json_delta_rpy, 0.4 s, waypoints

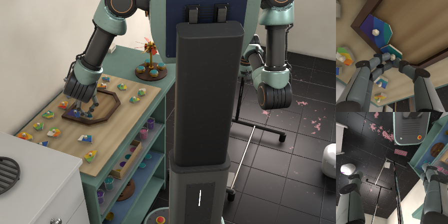R 258 -242 969, 0 0 -100, 0 100 0, 126, tips 0 -75 146, 12 74 147, -12 74 147. L 312 431 861, -7 9 -99, 32 -94 -11, 4, tips 0 12 145, 12 -11 147, -12 -7 146. Base. Camera -1055 220 1955, 77 -9 -63, -10 -99 1

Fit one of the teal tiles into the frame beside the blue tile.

{"right": {"position": {"x": 0.1, "y": 0.1, "z": 0.0}}, "left": {"position": {"x": -0.9, "y": -1.3, "z": -0.3}, "rotation": {"roll": 0.0, "pitch": 0.0, "yaw": -0.1}, "grip": 0.00, "thumb": {"thumb_x": 0.0, "thumb_y": -3.0, "thumb_z": -1.4}, "index": {"index_x": 0.0, "index_y": 4.7, "index_z": -1.5}, "middle": {"middle_x": 0.0, "middle_y": 0.0, "middle_z": -0.8}}, "base": {"forward": 0.1, "left": 0.0, "turn_left": 0.0}}
